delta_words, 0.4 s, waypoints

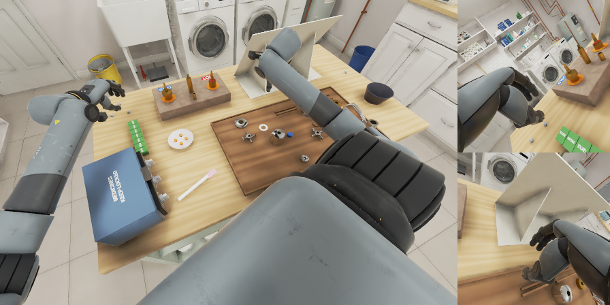R 164 460 635, -2 100 0, 27 1 96, 47, tips 16 15 123, 26 78 125, 6 78 124, -13 40 66. L -389 441 510, 4 89 46, -8 47 -88, 32, tips 17 -23 124, 26 -71 125, 6 -71 124, -15 -71 121. Base. Head -40 57. Camera 589, 0 83 55, 100 0 0

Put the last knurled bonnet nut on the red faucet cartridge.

R right 145 down 25 cw 9t500500500i500500500m500501500r500500499 L right 0 open 1t500500500i500500500m500501500r500500500 B500500500
